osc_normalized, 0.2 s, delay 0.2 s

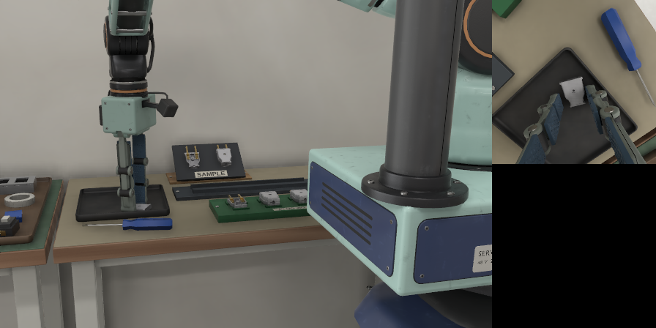R 470 351 879, 1 0 -100, -89 46 -1, 37. Base. Camera -486 393 1179, 94 -24 -25, -25 -97 1

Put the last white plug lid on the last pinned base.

[0.000, 0.000, 0.000, 0.000, 0.000, 0.000, 0.70, 0.000, 0.000, 0.000]
